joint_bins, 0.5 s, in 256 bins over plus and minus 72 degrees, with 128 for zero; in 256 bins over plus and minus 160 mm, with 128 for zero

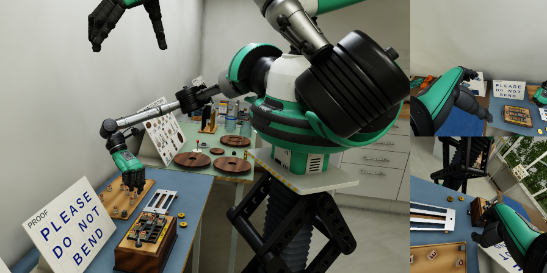R joints 46 52 -58 78 106 -89 -108, 405 -259 114, -2 7 -100, -55 83 7, 9, tips 15 29 124, 16 64 125, 7 43 71, -10 40 64, -22 39 57. L joints 102 43 -56 105 83 -95 68, 453 83 596, 0 -35 -94, -100 0 0, 96, tips 15 12 123, 21 -106 124, 4 -106 125, -13 -107 122, -28 -104 102. Torso joints 347. Base. Camera 524 677 611, -34 -89 -31, -94 34 6

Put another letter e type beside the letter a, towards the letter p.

117 134 133 112 130 144 129 25 128 128 128 128 128 128 128 128 129 128 128 128 128 128 129 128 128 128 128 128 128 128 255 128 128 128 128 128 128 128 128 128 128 128 128 128 128 128 128 128 128 128
